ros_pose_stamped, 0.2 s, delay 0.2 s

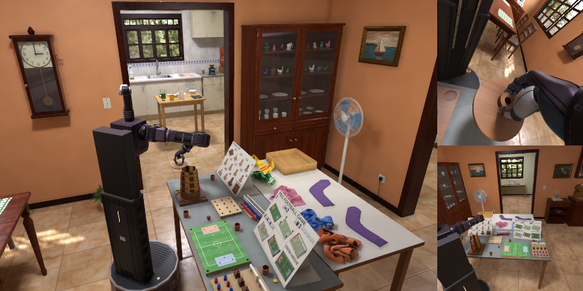R 335 -162 196, -1 0 -100, -30 95 0, 25, tips 13 20 104, 20 58 106, 5 58 105, -9 36 47, -18 35 43. Base. Camera -1286 -1267 1127, 83 40 -38, 43 -90 -2
pose: {position: {x: 0.3347, y: -0.1619, z: 0.1963}, orientation: {x: 0.150, y: -0.989, z: 0.000, w: 0.003}}
gripper: {position: 0.0254}
thumb: {thumb_x: 0.0130, thumb_y: 0.0197, thumb_z: 0.1043}
index: {index_x: 0.0197, index_y: 0.0575, index_z: 0.1056}
middle: {middle_x: 0.0048, middle_y: 0.0578, middle_z: 0.1054}
ring: {ring_x: -0.0088, ring_y: 0.0357, ring_z: 0.0466}
little: {little_x: -0.0185, little_y: 0.0353, little_z: 0.0427}
base: {forward: 0.0000, left: 0.0000, turn_left: 0.000}

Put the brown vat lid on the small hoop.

pose: {position: {x: 0.2933, y: -0.2187, z: 0.2672}, orientation: {x: 0.057, y: -0.998, z: -0.003, w: 0.013}}
gripper: {position: 0.0108}
thumb: {thumb_x: 0.0130, thumb_y: 0.0367, thumb_z: 0.0993}
index: {index_x: 0.0186, index_y: 0.0492, index_z: 0.1035}
middle: {middle_x: 0.0050, middle_y: 0.0492, middle_z: 0.1023}
ring: {ring_x: -0.0090, ring_y: 0.0360, ring_z: 0.0463}
little: {little_x: -0.0181, little_y: 0.0352, little_z: 0.0427}
